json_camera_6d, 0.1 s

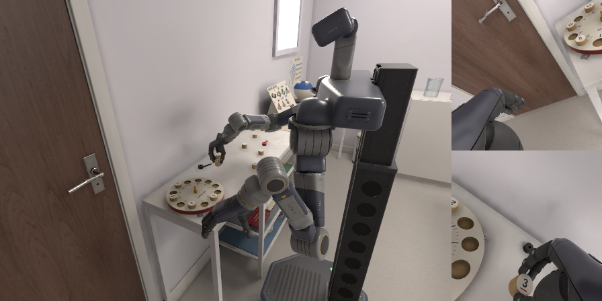R -39 48 1186, 5 91 42, -81 -21 54, 23, tips 15 26 124, 23 65 125, 5 65 125, -10 43 56, -22 42 50. L 7 231 691, 3 91 42, 97 7 -23, 96, tips 15 12 123, 21 -106 124, 4 -106 125, -13 -107 122, -28 -104 102. Base. Camera 1430, -4 -91 -42
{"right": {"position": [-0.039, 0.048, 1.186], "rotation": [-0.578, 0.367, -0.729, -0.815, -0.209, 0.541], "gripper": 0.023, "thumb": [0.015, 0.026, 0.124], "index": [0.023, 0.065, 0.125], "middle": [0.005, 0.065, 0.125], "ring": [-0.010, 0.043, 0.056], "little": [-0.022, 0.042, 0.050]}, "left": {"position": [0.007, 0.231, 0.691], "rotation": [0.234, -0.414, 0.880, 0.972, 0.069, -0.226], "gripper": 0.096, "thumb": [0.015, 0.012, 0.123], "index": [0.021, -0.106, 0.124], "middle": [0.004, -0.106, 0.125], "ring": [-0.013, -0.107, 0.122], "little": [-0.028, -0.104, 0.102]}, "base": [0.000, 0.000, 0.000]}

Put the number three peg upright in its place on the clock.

{"right": {"position": [-0.066, 0.071, 1.146], "rotation": [-0.549, 0.371, -0.749, -0.835, -0.203, 0.512], "gripper": 0.009, "thumb": [0.019, 0.059, 0.111], "index": [0.021, 0.047, 0.118], "middle": [0.005, 0.050, 0.118], "ring": [-0.010, 0.043, 0.056], "little": [-0.022, 0.042, 0.050]}, "left": {"position": [0.007, 0.231, 0.691], "rotation": [0.234, -0.414, 0.880, 0.972, 0.069, -0.226], "gripper": 0.096, "thumb": [0.015, 0.012, 0.123], "index": [0.021, -0.106, 0.124], "middle": [0.004, -0.106, 0.125], "ring": [-0.013, -0.107, 0.122], "little": [-0.028, -0.104, 0.102]}, "base": [0.000, 0.000, 0.000]}
